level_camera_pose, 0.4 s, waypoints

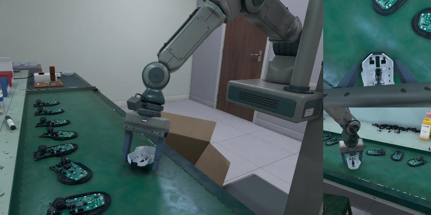R -43 292 481, -14 94 -31, -94 -3 33, 75. Camera 314, 1 29 96, 100 -4 0
R489573370486594469406497533075

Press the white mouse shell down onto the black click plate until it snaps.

R489569369493599487406498534075
